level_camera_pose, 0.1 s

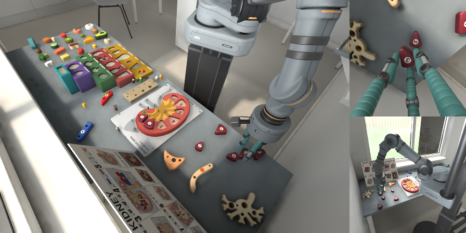R 283 573 277, 0 100 -7, -57 6 82, 34. Base. Camera 653, 3 80 60, 100 -4 0
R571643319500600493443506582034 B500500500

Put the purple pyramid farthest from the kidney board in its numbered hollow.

R559643325499600495467505594028
